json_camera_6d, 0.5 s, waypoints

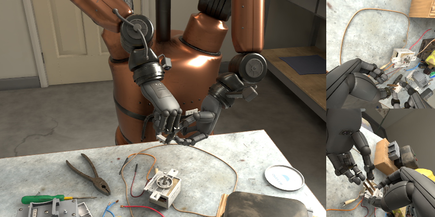R 1 57 707, -12 91 39, 64 37 -67, 10, tips 13 23 105, 13 54 106, 6 38 54, -8 35 48. L 36 54 732, -87 26 -42, -1 -86 -51, 17, tips 13 -25 105, 20 -54 105, 5 -54 105, -8 -34 56. Camera 519, 0 -86 -51
{"right": {"position": [0.001, 0.057, 0.707], "rotation": [0.756, -0.175, 0.631, 0.645, 0.370, -0.669], "gripper": 0.010, "thumb": [0.013, 0.023, 0.105], "index": [0.013, 0.054, 0.106], "middle": [0.006, 0.038, 0.054], "ring": [-0.008, 0.035, 0.048]}, "left": {"position": [0.036, 0.054, 0.732], "rotation": [0.497, 0.434, -0.751, -0.010, -0.863, -0.506], "gripper": 0.017, "thumb": [0.013, -0.025, 0.105], "index": [0.020, -0.054, 0.105], "middle": [0.005, -0.054, 0.105], "ring": [-0.008, -0.034, 0.056]}}

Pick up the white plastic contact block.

{"right": {"position": [0.001, 0.057, 0.707], "rotation": [0.755, -0.175, 0.632, 0.645, 0.370, -0.669], "gripper": 0.000, "thumb": [0.013, 0.033, 0.103], "index": [0.014, 0.045, 0.103], "middle": [0.006, 0.038, 0.054], "ring": [-0.008, 0.035, 0.048]}, "left": {"position": [0.011, 0.062, 0.718], "rotation": [0.507, 0.428, -0.748, -0.015, -0.863, -0.504], "gripper": 0.017, "thumb": [0.013, -0.024, 0.105], "index": [0.020, -0.054, 0.105], "middle": [0.005, -0.054, 0.105], "ring": [-0.008, -0.034, 0.056]}}
